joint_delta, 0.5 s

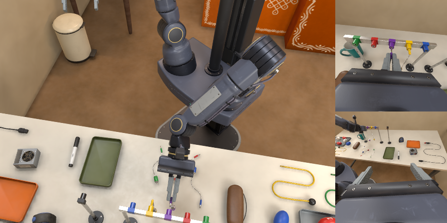R joints 24 -2 -29 84 45 97 76, 358 -412 402, 55 67 -50, 77 -64 -1, 110. L joints -3 25 -1 110 68 -46 120, 583 331 217, 70 50 -50, 58 -81 0, 6. Torso joints 493. Camera 783 521 1090, -39 -41 -83, -72 69 0

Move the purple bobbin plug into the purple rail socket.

L505505497484504510488494
